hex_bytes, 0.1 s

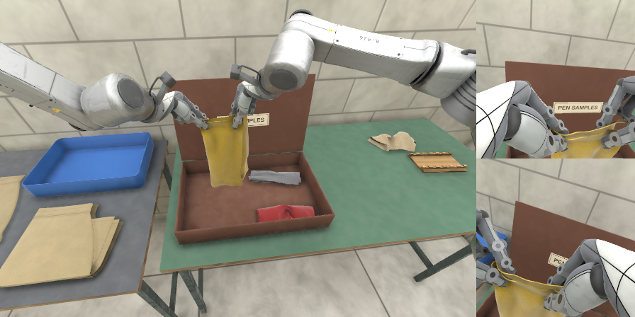R -7 323 488, -34 94 -4, -11 0 99, 0, tips 17 39 136, 26 54 136, 7 54 137, -11 44 68. L -93 318 476, 65 74 17, 25 0 -97, 0, tips 17 -39 136, 26 -51 135, 9 -53 137, -11 -46 60. Base. Camera 1509, 0 69 73, 100 0 0

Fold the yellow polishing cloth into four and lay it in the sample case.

800800800800800800FFF800800800800800800800800800800800800800800800800800800FFF800800800800800800800800800800800800800800800
